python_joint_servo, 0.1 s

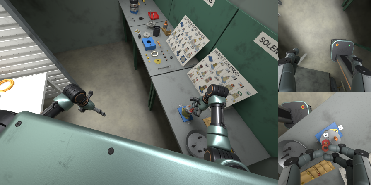R joints 14 7 82 11 -98 0, 486 -272 933, -4 7 -100, 100 -1 -4, 4, tips 0 -11 129, 12 16 131, -12 3 129. L joints -27 44 123 38 -88 113, 293 359 979, 0 0 -100, 0 -100 0, 126, tips 0 75 145, 12 -74 147, -12 -74 147. Torso joints 915. Base. Camera 118 17 1660, 49 12 -86, 25 -97 0
right.servo_j([0.245, 0.129, 1.431, 0.196, -1.715, -0.001])
right.gripper.move(0.004)
right.move_thumb(0.000, -0.011, 0.129)
right.move_index(0.012, 0.016, 0.131)
right.move_middle(-0.012, 0.003, 0.129)
left.servo_j([-0.469, 0.774, 2.151, 0.671, -1.541, 1.967])
left.gripper.move(0.126)
left.move_thumb(0.000, 0.075, 0.145)
left.move_index(0.012, -0.074, 0.147)
left.move_middle(-0.012, -0.074, 0.147)
torso.move(0.915)
base.move(0.000, 0.000, 0.000)

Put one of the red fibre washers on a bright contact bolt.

right.servo_j([0.251, 0.132, 1.403, 0.209, -1.703, -0.005])
right.gripper.move(0.000)
right.move_thumb(0.000, -0.008, 0.128)
right.move_index(0.012, 0.013, 0.130)
right.move_middle(-0.012, 0.004, 0.129)
left.servo_j([-0.471, 0.777, 2.152, 0.673, -1.538, 1.968])
